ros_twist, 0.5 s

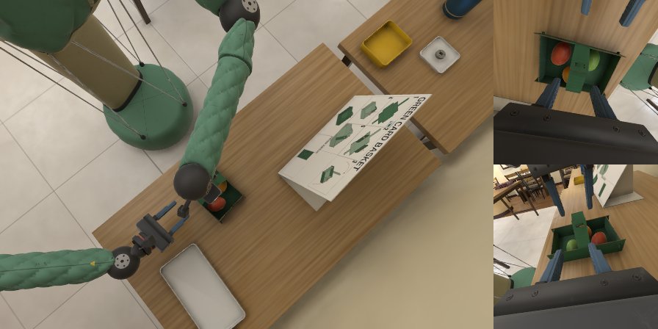R 670 -358 888, 21 89 -40, 97 -23 0, 48. L 713 -245 914, 2 5 -100, -97 23 -1, 58. Camera 847 -244 1759, -7 14 -99, 87 49 0

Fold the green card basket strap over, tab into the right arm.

right_twist: {linear: {x: -0.059, y: -0.079, z: 0.035}, angular: {x: -0.24, y: 0.06, z: -0.01}}
right_gripper: {position: 0.082}
left_twist: {linear: {x: -0.029, y: 0.106, z: 0.064}, angular: {x: -0.47, y: 0.12, z: 0.00}}
left_gripper: {position: 0.072}
